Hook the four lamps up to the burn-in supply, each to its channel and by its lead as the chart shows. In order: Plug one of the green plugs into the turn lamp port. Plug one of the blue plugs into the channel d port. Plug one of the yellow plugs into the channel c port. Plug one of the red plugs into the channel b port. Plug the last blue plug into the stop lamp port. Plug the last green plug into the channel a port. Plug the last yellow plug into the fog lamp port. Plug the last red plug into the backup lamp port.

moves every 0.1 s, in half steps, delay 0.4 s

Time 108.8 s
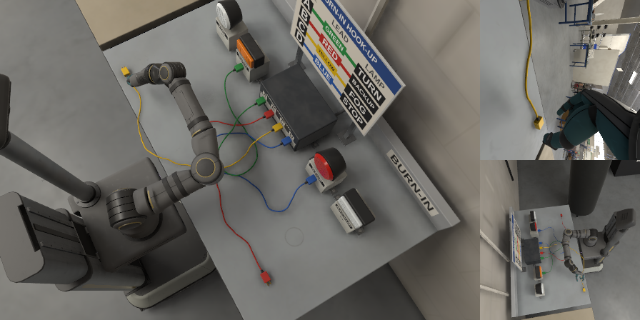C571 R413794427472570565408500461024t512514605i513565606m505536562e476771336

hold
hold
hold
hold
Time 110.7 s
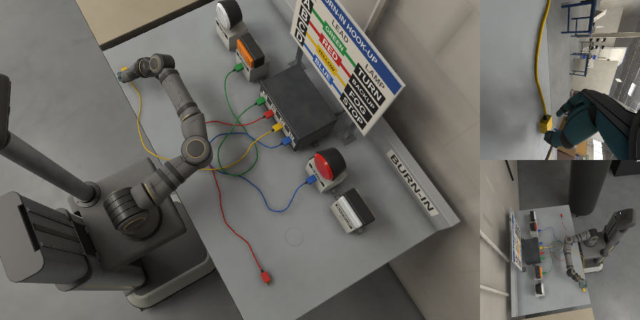C571 R399807438464570562413500450019t513517605i513562605m505537562e467777351

Rt500506500i500494500
hold
Rt500505500i500494500
Rt500505500i500494500
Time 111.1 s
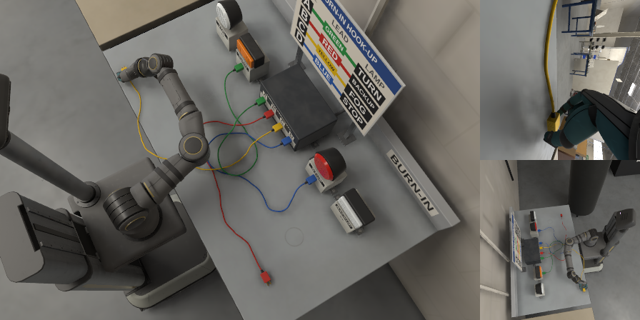C571 R397810440464570562413500450020t513517605i513562606m505537562e466779353

Rt500505500i500494500
Rt500503499i500495499
Rt501510497i502489496m500500498
Rt502516494i503483493m500500497
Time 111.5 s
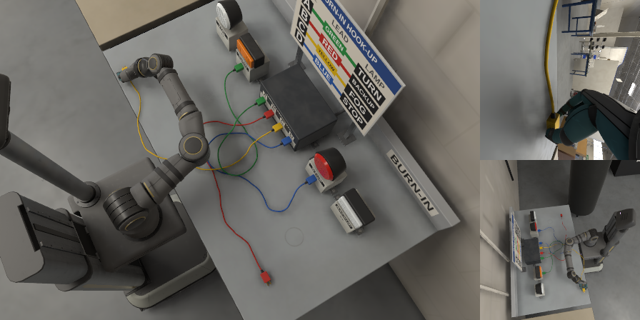C571 R397810440465570562413500450012t513522605i513556606m505537562e466779353

Rt502519494
Rt502520494i503483494m500500497
hold
Ri502483494m500500497
